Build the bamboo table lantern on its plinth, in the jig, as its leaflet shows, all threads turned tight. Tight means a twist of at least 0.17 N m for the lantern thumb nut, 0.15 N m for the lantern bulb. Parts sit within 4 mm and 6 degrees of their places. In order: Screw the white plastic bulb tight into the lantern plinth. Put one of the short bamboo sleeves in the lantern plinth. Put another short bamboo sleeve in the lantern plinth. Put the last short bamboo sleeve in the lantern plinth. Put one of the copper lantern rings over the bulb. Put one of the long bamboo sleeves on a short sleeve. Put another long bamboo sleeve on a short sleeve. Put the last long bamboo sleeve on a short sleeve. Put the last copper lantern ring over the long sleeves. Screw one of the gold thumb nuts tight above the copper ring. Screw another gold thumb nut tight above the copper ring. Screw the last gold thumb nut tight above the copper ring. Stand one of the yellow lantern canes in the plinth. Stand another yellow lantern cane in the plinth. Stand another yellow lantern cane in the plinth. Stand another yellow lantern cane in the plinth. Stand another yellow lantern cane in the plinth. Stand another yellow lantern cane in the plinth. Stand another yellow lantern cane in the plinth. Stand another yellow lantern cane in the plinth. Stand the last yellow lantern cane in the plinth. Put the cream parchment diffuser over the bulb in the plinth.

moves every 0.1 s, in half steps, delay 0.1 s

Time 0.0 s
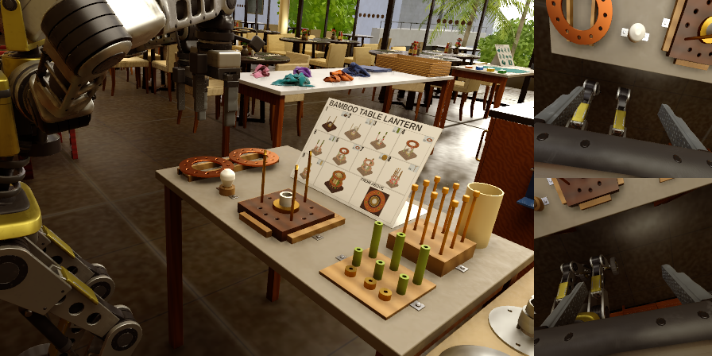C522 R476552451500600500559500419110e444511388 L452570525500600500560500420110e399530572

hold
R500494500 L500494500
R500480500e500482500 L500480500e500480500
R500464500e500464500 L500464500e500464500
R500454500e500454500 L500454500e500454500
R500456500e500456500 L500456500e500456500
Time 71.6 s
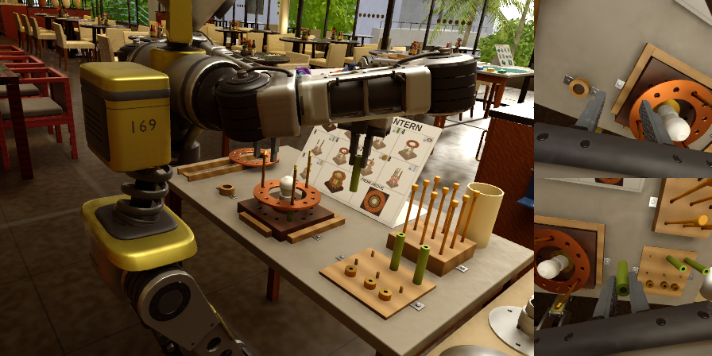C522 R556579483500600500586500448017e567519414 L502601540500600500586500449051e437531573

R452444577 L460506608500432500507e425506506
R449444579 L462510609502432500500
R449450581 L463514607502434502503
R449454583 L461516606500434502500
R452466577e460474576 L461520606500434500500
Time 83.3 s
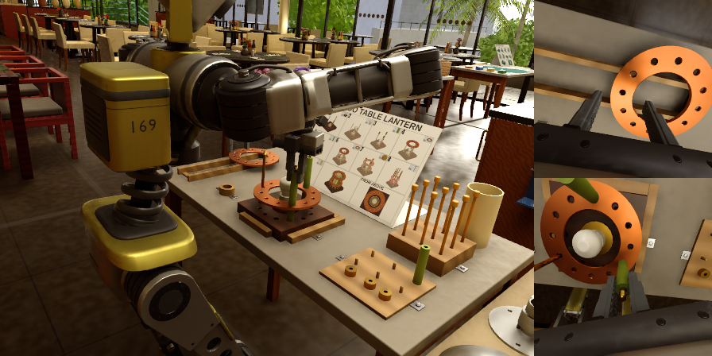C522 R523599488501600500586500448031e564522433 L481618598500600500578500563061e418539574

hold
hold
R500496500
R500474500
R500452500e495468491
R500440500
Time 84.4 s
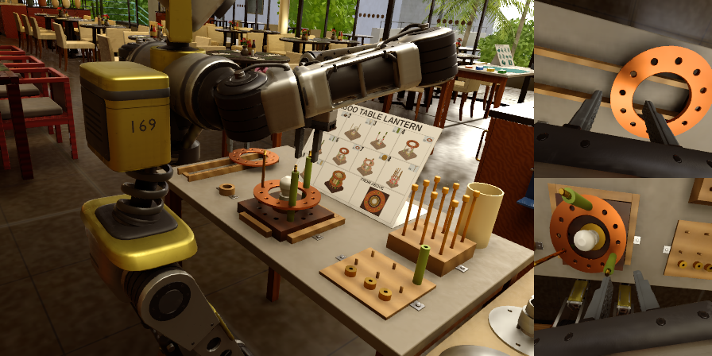C522 R530582482500600500584500446032e565514423 L481618598500600500578500563061e418539574

R585502435500512498500e503512398
R585508433500512500503
R583512434500514500500
R583516436498514500500
R583520436498514500500
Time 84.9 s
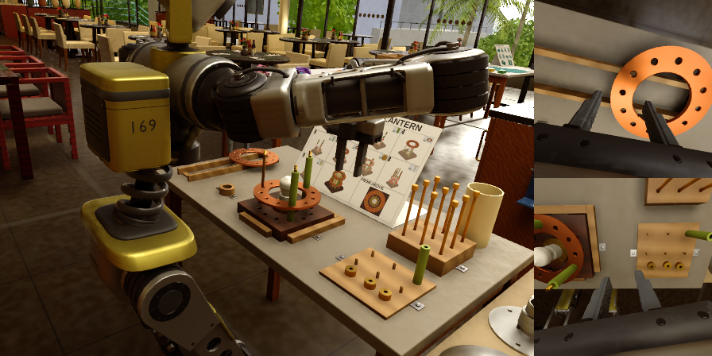C522 R553583465500600501577501436035e565519396 L481618598500600500578500563061e418539574

R583522434500514500503
R583524436500514498500e478518437
R583526436498514498500
R581530438500512500500
R579536438500512500500
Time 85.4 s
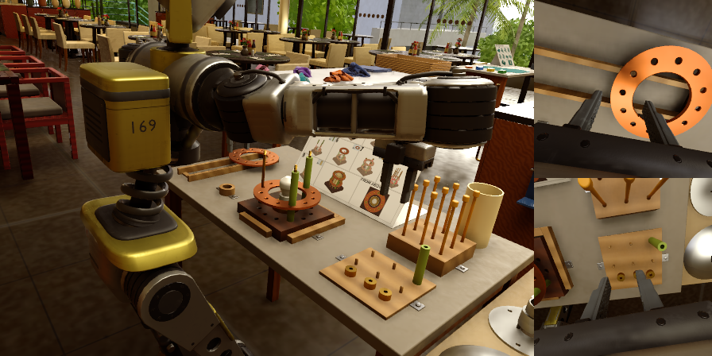C522 R577590446499600500568501426038e559527376 L481618598500600500578500563061e418539574

R572542445500512498500
R561548454498508498500
R537548472
R515542490500502500500
R502524498
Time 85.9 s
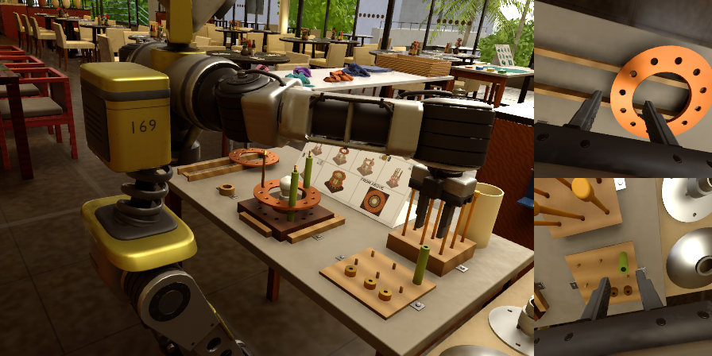C522 R590602436499600500563500422038e558532373 L481618598500600500578500563061e418539574

hold
hold
R500500502
hold
R500510500
R500528500
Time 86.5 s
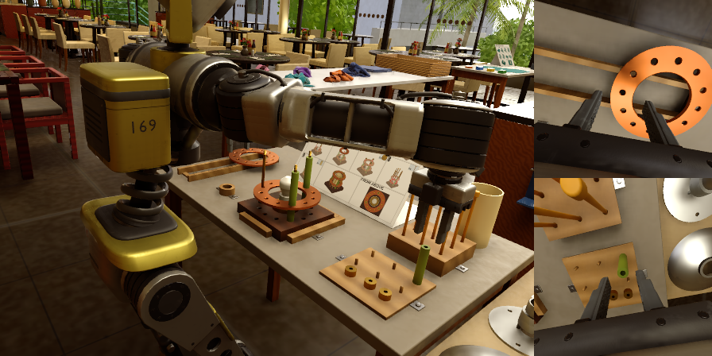C522 R590604436500600500563500422038e558532373 L481618598500600500578500563061e418539574

R500542502
R500546500
R500540500e507502513
R500532500
R500518500
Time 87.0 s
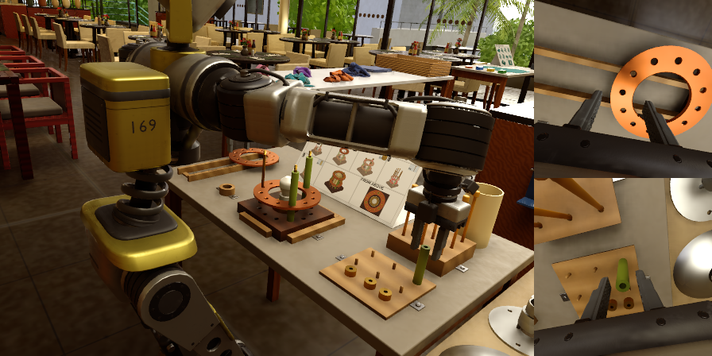C522 R590615436500600500563500422038e560534376 L481618598500600500578500563061e418539574

R500508500
R500502500
hold
R500500500500500500462
hold
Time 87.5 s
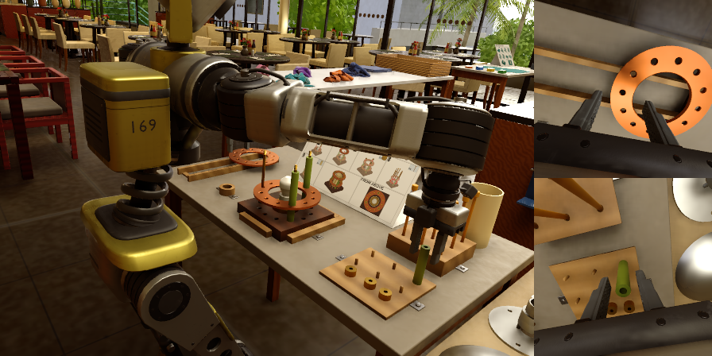C522 R590616436500600500563500422021e560534376 L481618598500600500578500563061e418539574

hold
hold
R500486500
R500460500
R493440505
